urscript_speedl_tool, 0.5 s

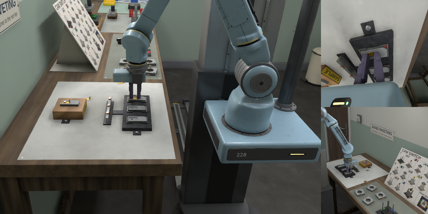R -57 477 960, 1 100 0, 100 -1 7, 13. Camera 510, 2 48 88, 100 -5 0

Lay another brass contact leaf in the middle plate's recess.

speedl(in_tool([0.003, 0.005, -0.027, 0.00, 0.00, 0.00]), a=5)
rq_move(209)
